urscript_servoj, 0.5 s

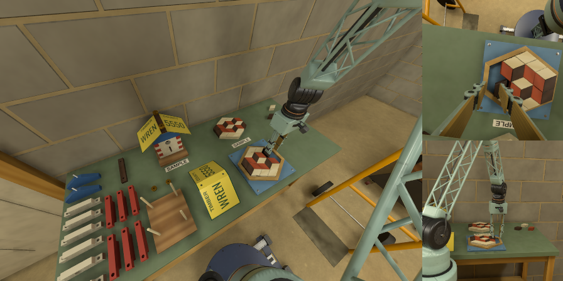R joints -20 31 124 0 25 -40, 607 209 62, 0 0 -100, -87 50 0, 40. Torso joints 47. Base. Camera 45 250 671, 54 34 -77, 53 -85 0
servoj([-0.3476, 0.5431, 2.1618, 0.0014, 0.4378, -0.7061])
rq_move(197)
set_torso([0.047])
set_base([0.000, 0.000, 0.0000])

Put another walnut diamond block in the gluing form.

servoj([-0.3709, 0.5422, 2.1716, -0.0074, 0.4272, -0.6749])
